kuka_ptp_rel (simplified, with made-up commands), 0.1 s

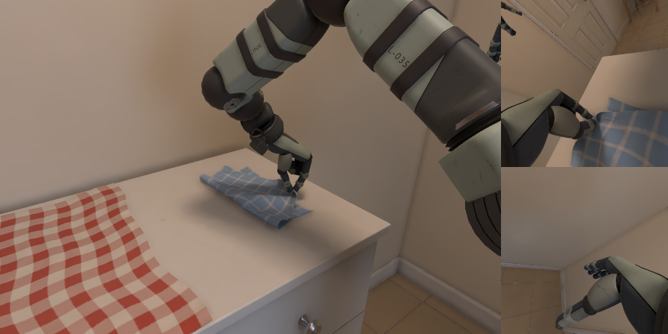R joints 147 -14 50 61 58 -38 -11, 560 50 1210, 0 0 -100, 100 0 0, 81, tips 13 -10 103, 18 89 104, 3 90 105, -11 90 102. L joints 140 32 -49 89 -68 -42 -73, 404 436 983, 0 0 -100, -43 90 0, 0, tips 13 -33 104, 14 -44 105, 6 -38 52, -9 -36 47. Torso joints 732. Camera -224 427 1317, 90 13 -42, 15 -99 1

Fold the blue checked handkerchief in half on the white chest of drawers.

L: PTP_REL {A1 -0.05, A2 0.06, A3 -0.11, A4 -0.15, A5 -0.52, A6 -0.76, A7 -0.63}
L: GRIP(0.4)
